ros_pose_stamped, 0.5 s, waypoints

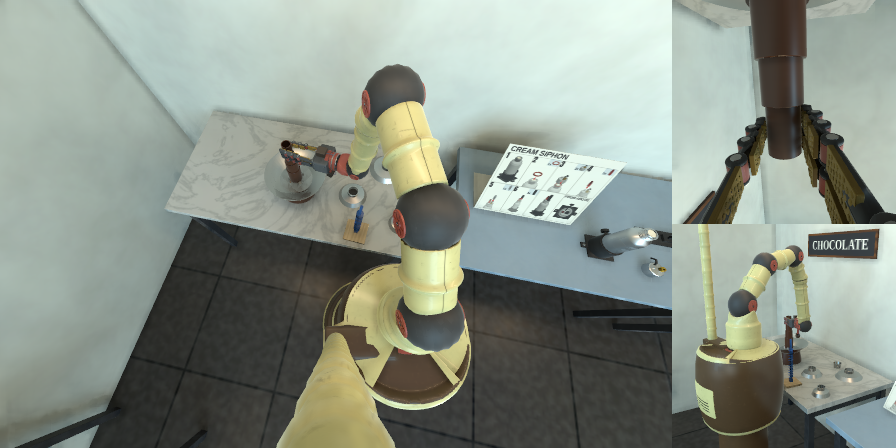R 635 363 299, 38 92 -11, -92 38 0, 36. Camera 36 194 1068, 36 -1 -93, -1 -100 0
pose: {position: {x: 0.6347, y: 0.3632, z: 0.2985}, orientation: {x: -0.414, y: 0.621, z: 0.370, w: 0.553}}
gripper: {position: 0.0363}

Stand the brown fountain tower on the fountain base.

pose: {position: {x: 0.6323, y: 0.3592, z: 0.2896}, orientation: {x: -0.411, y: 0.614, z: 0.373, w: 0.561}}
gripper: {position: 0.0271}
